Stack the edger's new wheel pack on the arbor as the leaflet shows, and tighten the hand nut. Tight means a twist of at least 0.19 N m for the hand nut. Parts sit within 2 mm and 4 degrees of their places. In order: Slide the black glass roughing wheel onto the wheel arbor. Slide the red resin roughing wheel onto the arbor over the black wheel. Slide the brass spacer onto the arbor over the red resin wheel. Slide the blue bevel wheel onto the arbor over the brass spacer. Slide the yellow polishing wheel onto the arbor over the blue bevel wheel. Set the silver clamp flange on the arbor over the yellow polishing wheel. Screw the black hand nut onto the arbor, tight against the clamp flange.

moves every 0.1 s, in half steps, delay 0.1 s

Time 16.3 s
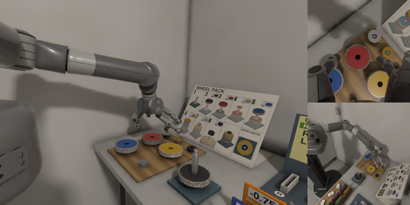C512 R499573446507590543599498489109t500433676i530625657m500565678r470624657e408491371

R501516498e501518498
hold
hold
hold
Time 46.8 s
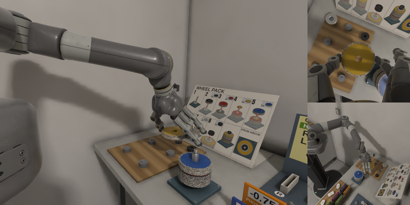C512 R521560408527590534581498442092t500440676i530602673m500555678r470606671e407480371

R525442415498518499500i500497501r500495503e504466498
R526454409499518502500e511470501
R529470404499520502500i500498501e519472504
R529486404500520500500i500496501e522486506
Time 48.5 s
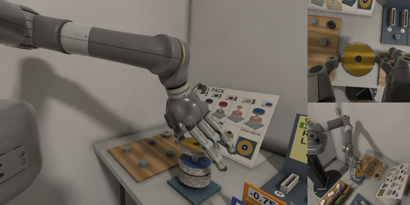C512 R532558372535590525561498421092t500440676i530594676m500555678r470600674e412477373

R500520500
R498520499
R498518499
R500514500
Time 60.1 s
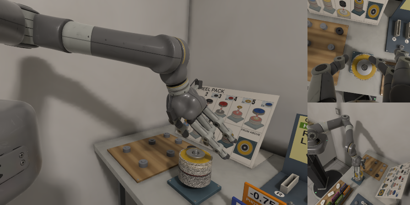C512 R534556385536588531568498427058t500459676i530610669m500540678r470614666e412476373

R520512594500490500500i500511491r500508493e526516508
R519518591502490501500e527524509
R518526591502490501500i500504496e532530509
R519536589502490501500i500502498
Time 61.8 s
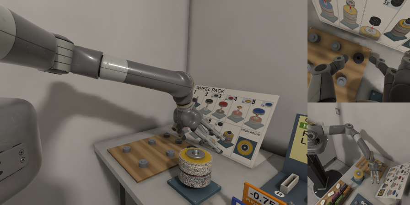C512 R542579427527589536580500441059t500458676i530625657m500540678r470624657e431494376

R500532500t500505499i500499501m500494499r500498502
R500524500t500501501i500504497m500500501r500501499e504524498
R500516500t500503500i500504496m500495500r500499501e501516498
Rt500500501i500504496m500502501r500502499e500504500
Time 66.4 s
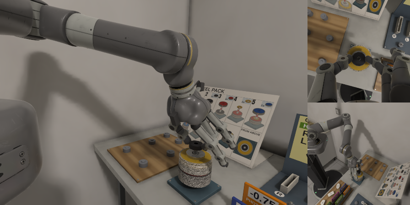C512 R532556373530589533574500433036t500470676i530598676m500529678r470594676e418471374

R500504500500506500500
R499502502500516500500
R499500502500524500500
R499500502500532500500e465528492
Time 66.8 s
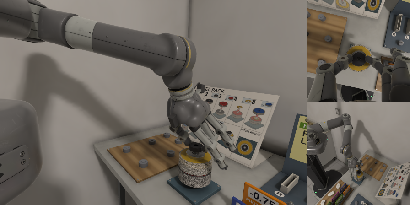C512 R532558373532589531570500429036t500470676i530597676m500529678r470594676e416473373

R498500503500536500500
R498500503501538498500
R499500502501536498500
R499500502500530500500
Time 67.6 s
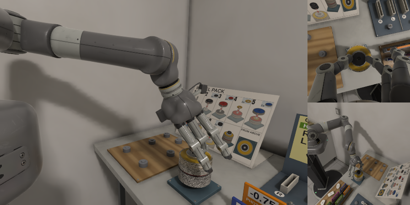C512 R532558373542589515534500406036t500470675i530597676m500529678r470594676e405481370

R500500500500498500500t500505499m500492498
R500500500499496502500t500500501m500499500
R500500500496494511500t500498500m500501500
R502502501491494520500t500497500m500502500
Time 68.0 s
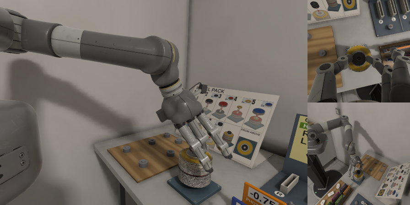C512 R532558373541590515536500407038t500469676i530597676m500530678r470594676e405480370

R505504503489492528500t500496500m500503500
R505502503487490532500t500494500i500508496m500505500r500509496
R506502501487490532500i500516491m500505500r500519490
R506502501487490532500i500516490m500503500r500523486e583464508
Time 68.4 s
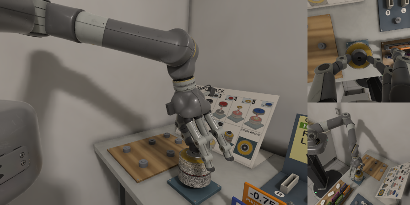C512 R532558373520598509542499409046t500465676i530601674m500534678r470599675e420469374

R506500501486490529500i500512491r500519487
R504500500489488524500t500499500i500506495
R502498501494478515500i500507495r500508494
R500500500497462505500
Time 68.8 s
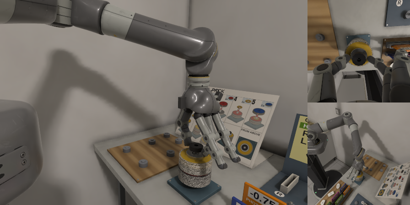C512 R533559373501600500551500414051t500462676i530612668m500536678r470620661e436462375

R500500500500432500500i500507495r500503497
R500500500500406500500i500505496e517452487
R500498500500396500500i500505496r500503497
R500500500500394500500i500506494r500504496e522448482
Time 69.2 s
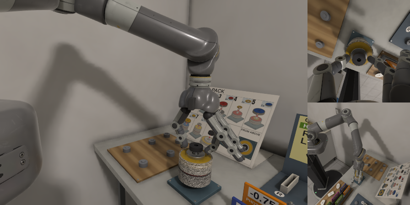C512 R533559373500600500590500456051t500462676i530619662m500536678r470621660e440454373

R500500500500394500500i500505495
R500498500500394500500i500504496e525450477
R501498498500394500500
R498500499500394500500
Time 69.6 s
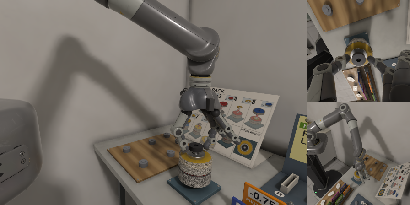C512 R533559373500600500593500537051t500462676i530620661m500536678r470622660e446442368

R500500500500394500500e529456473
R500498500500394500500
R500498500500394500500i500505496
R501500498500396500500e533464470
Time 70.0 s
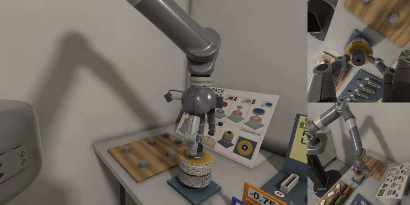C512 R532559373500600501535500594051t500462676i530621661m500536678r470622660e454431362

R501500498498396499500
R499500502498394499500i500501499
R499498502500394500500e535472467
R501498498500394500500
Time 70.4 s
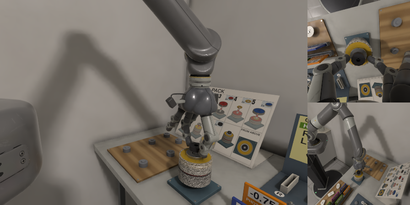C512 R532559373500600500455500589051t500462676i530625657m500536678r470622660e462423354

R500500500500394500500
R500500500500394500500e535480467
R500500500500396500500
R500500500499400502500
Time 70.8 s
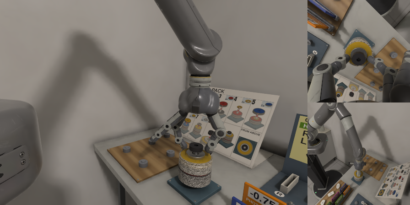C512 R533559373500600500404500526051t500462676i530624657m500536678r470622660e469418347

R499500497499416502500e555480448
R500500500502438501500e566480436
R502498501502468501500e544488456
R500498500500490500500
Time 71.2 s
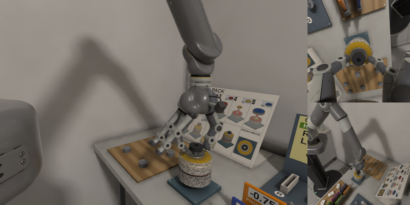C512 R533559373500600500405500469051t500462676i530624657m500536678r470622660e481414336

hold
R499500502500502500500
Rt500504500m500496500r500503497
Rt500505500m500495500
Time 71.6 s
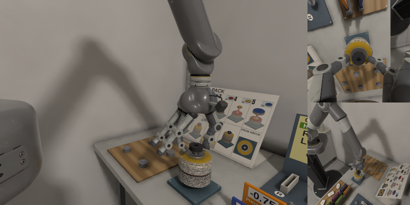C512 R533559373500600500405500468051t500462676i530624657m500536678r470622660e483414334

R498500499500502500500t500505500m500495500e508498493
Rt500505500m500495500e510498490
R501500498500504500500t500505500m500495500
R500500500500508500500t500505500m500495500e506500494
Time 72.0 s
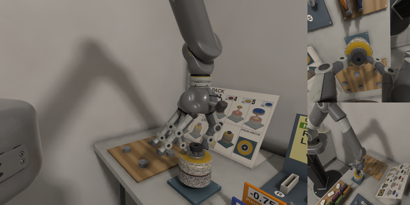C512 R533559373500600500405500469040t500468676i530624657m500530678r470621660e484413333

R499500502500514500500t500502499m500497499e507500492
R500500500500530500500t500506498i500497502m500491497r500502499
R500500500500548500500t500510497i500493506m500484495r500498502
R500500500500572500500t500512496i500493506m500482494r500493505
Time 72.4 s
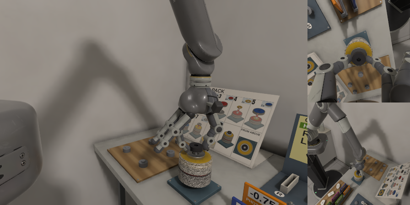C512 R533559373500600500401500487037t500469676i530623659m500529678r470621660e484413333

R500500500500590500500i500492506m500482494r500492506
R500500500500598500500t500512497i500492506r500492506
R498498499500600500500i500492506r500492505
R498498499500600500500i500492505r500492505
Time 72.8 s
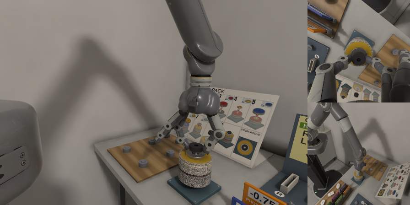C512 R533559373500600500411500545035t500470675i530614665m500528678r470614666e480414337

R500500500500600500500i500492505r500492505
R499500502500600500500i500492505r500492505e465512533
R497498501500600500500i500492505r500492505
R497500501500600500500
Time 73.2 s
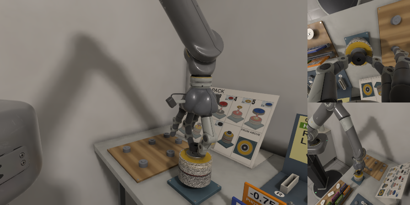C512 R533559373500600500478500598035t500470676i530604672m500528678r470603673e473417344

R499500502500600500500
R499498502500600500500e463522537
R497500501500600500500
R497500501500600500500
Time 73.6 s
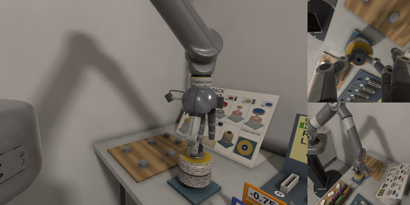C512 R533559373500600500553500585035t500470676i530599675m500528678r470599675e466421351

R499500502500600500500
R499500502500600500500
R499498502500600500500e461536533
R499500502500600500500
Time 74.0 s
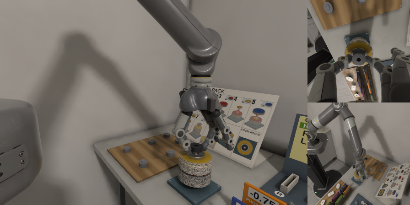C512 R533559373500600500598500522035t500470676i530599675m500528678r470599675e458427358

R499500502500600500500
R499500502500600500500
R499500502500600500500e464546530
R499500502500600500500
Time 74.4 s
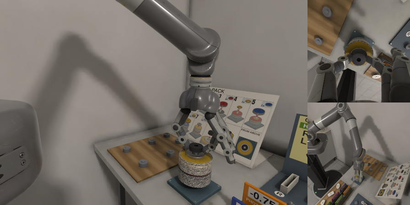C512 R533559373500600500589500455035t500470676i530599675m500528678r470599675e450436364

R499500502500600500500
R500500500500600500500
R500500500500600500500e474552522
R500500500500600500500
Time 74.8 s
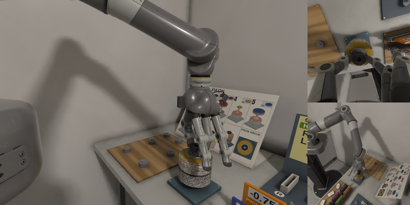C512 R533559373500600500522500402035t500471676i530599675m500529678r470599675e444446370

R500500500500600500500
R500498500500600500500
R500500500500600500500e485558514
R500500500500600500500
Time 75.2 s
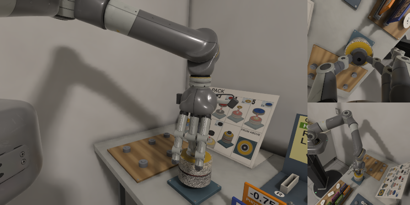C512 R533559373500600500447500415035t500471676i530599675m500529678r470599675e439458374

R500498500500600500500
R498500499500586500500
R498500499500568500500
R498498499500540500500
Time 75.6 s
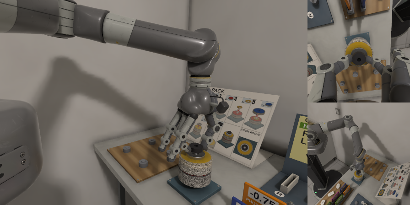C512 R533559373500600500405500470035t500470676i530599675m500529678r470599675e436469376

hold
hold
Rt500509497m500485496
R500496500500496500500t500504499m500494499
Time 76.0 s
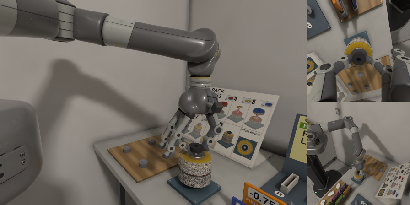C512 R533559373500600500402500481035t500470676i530599675m500528678r470599675e435472377

R500496500500482500500t500499500m500501500
R500496500500462500500t500498500m500502500e504480498
R498498499500432500500t500497500m500503500
R498500499499406502500t500496500m500504500
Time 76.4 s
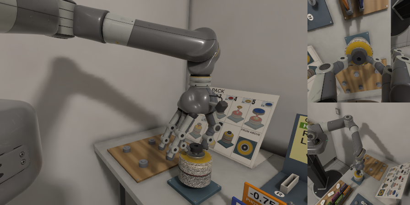C512 R533559373500600500408500461040t500468676i530599675m500531678r470599675e436469376

R500498500499396502500t500493500i500511493m500506500r500512493e515448490
R502498501500396500500i500514491m500504500r500515491
R501500498500398500500t500497500i500515490r500514491
R499500497500398500500i500515489r500511492
